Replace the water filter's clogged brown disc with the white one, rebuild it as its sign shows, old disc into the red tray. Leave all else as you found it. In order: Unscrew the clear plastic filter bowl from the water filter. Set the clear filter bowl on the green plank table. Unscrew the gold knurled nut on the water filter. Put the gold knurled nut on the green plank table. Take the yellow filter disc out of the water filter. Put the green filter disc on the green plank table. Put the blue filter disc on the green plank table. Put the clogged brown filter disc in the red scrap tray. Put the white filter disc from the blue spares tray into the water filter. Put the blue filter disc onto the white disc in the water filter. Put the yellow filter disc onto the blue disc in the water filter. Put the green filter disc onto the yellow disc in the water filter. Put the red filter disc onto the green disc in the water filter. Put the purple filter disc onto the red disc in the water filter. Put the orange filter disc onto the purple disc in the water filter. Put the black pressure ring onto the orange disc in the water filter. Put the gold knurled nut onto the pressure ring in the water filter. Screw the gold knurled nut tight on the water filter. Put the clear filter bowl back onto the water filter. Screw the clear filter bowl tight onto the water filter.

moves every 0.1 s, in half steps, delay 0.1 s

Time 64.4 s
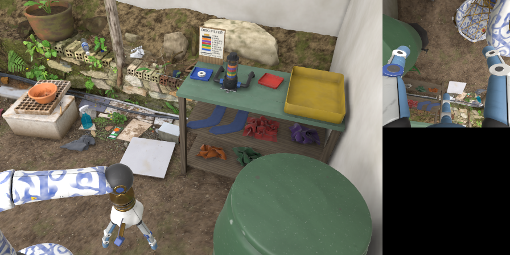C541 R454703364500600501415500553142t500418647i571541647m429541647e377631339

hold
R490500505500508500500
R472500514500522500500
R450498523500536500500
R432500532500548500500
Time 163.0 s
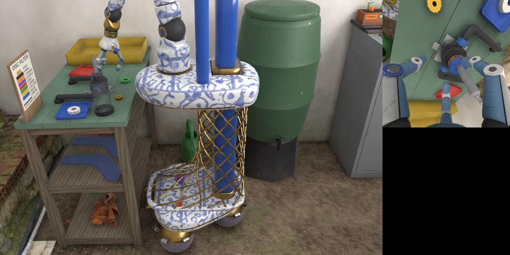C532 R389653634469595500405469503070t500452647i535520646m465520646e448524626

R467540500502500514500m495503500
R483538499501498508500
R493532499i503502500
R500518500
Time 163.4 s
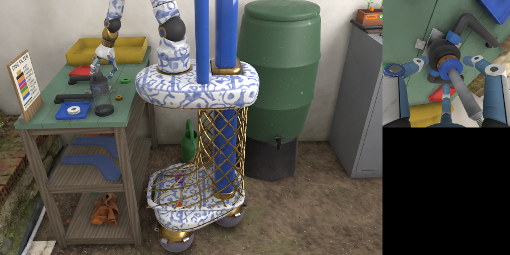C532 R383661634461592501408461503077t500453647i540523647m460523646e441529634

hold
hold
hold
hold
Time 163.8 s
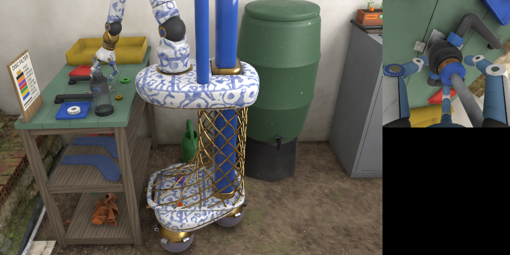C532 R383662634461592501408461503078t500453647i541523647m460524646e440530634

hold
hold
Ri490494500m509494500
hold
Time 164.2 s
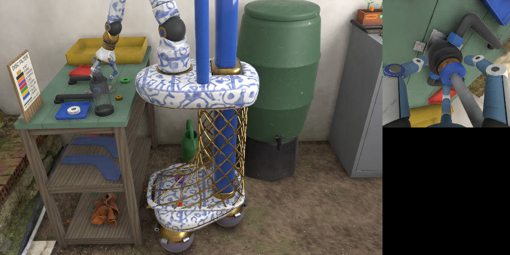C532 R383662634461592501408461503078t500453647i541523647m460524646e440530634

hold
Ri496498500m504498500
Ri496498500m505498500
Ri495498499m507498500
Ri493498499m509497500
R500500500i492497498m510497499
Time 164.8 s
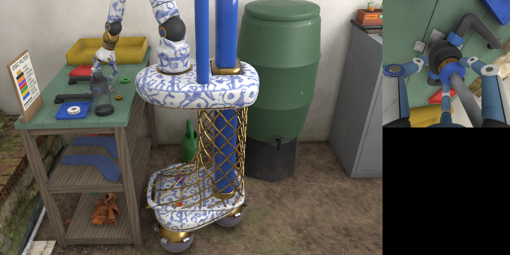C532 R383662634461592501408461502065t500453647i532518647m468518648e440530634

Ri491497498m512497498
Ri489497497m512498497
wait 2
R500482500499500494500
R500466500500500487500
R498462499500500477500
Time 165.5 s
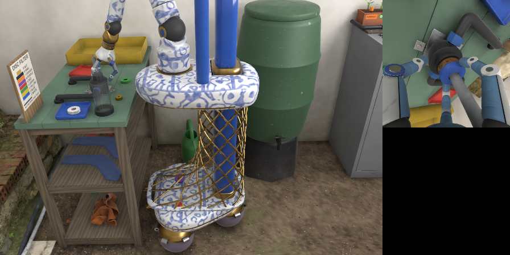C532 R383660635464593501407464503064t500453647i532517647m468518647e442527629

R496466499499500469500e488488437
R496468499499500466500e484496452
R498470503500500464500
R496470502500502464500
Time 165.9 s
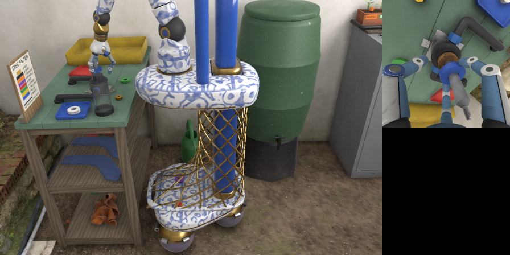C532 R382653634485599499401485502065t500453647i532518647m468519647e438526619

R496470502500502464500
R496470502500500464500
R497470500500500464500i498500500m501498499
R497462500499500472500i497500500m501497498
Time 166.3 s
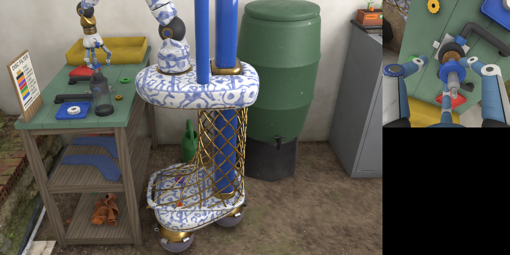C532 R382647634511599499401511503065t500453647i532518647m469519647e431529617

R499454502500500480500i495500500m501495498
R500446500500500490500i493499499m503495497
R500442500i491498498m504496498
R502438501i489495497m505498499
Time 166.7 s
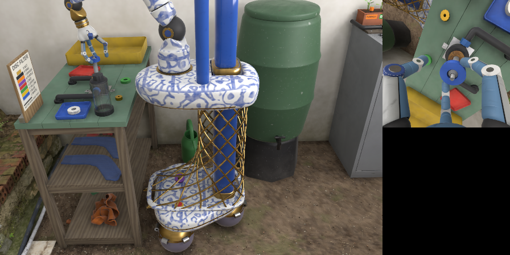C532 R382636634523597499403523503065t500453647i532520647m467515645e433528616

R507442501500498500500
R528460499499488504500
R556482500500478510500
R574516502500478510500
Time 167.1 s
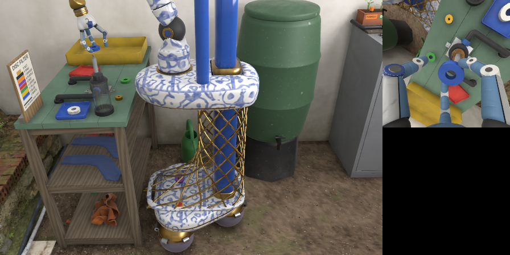C532 R386626634521598500402521497063t500453647i530517646m466515646e443523613

R582548503498480509500
R580566502498480509500
R574574500498478509500
R561584500498478509500
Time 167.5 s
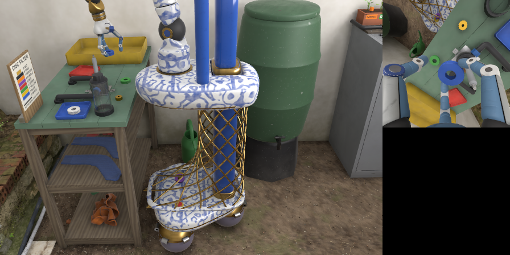C532 R403637635513599502403513481063t500453647i530517646m466515646e452520612

R546592503497478510500
R528598504495478509500
R515602504495480509500
R505600504498482509500
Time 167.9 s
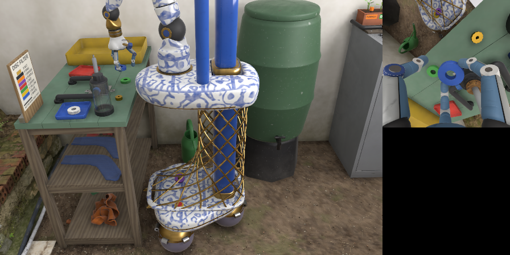C532 R412658636505600501407505465063t500453647i530517646m466515646e442525620

R500592503498482509500
R500570500498488506500
R500548500
R500530500500498503500
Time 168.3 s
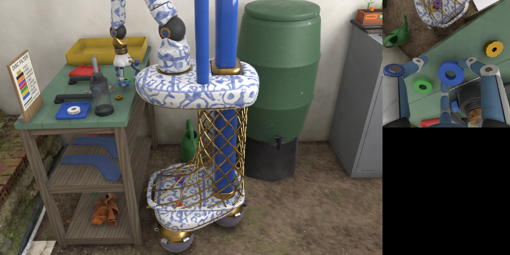C532 R412675636501600500411500455063t500453647i530517646m466515646e429534628

R500522500
R499512502
hold
hold
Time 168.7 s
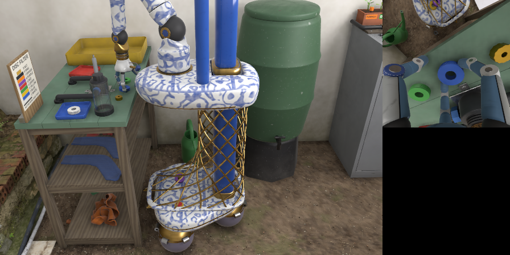C532 R412679636500600500411500455063t500453647i530517646m466515646e426537630

hold
Ri501501500m502502500
Ri499500500m501500500
Rt500499500i501501500m499500500
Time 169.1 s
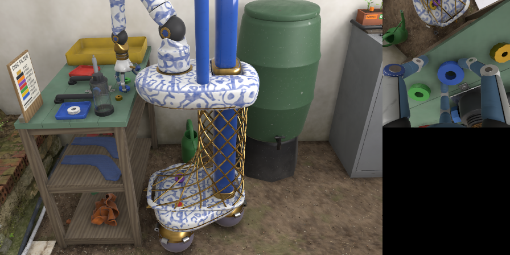C532 R412679636500600500411500455064t500453647i531517646m466515646e426537630

Rt500498500m498500500
Rt500497500i501501500m498501500
R500496500500502500500t500496500i502502500m497502500
R501476498499508502500t500498500i503502500
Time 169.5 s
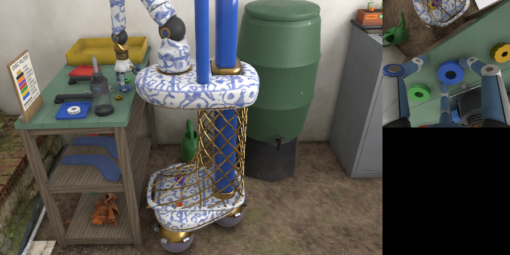C532 R412679636500600500411500455067t500451647i532518646m464516646e427536630

R497452498498516506500t500501500i507504500m495505500
R485430496496530512500t500503500i508504500m497506500
R468418493494542518500t500504499i506504500
R452418493495548519500m499504500
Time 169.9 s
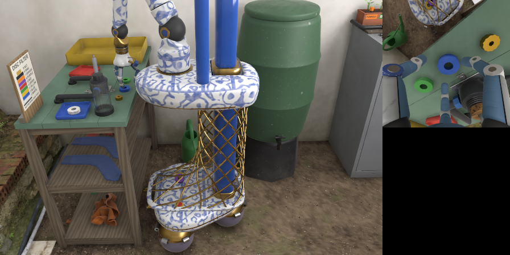C532 R409668635493600498405493471076t500451647i538522646m460521646e441527626

R442426493495546519500t500501500
R431454494497534523500
R427486496497522526500i501500500
R429510500499512527500
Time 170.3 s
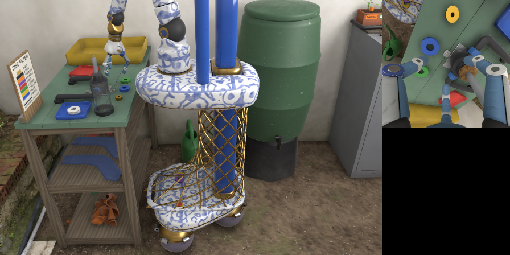C532 R396655634477597500403477500078t500453647i540523646m459523646e447523622

R438526502500504526500
R456534501500500520500
R472538501500498513500
R484536500
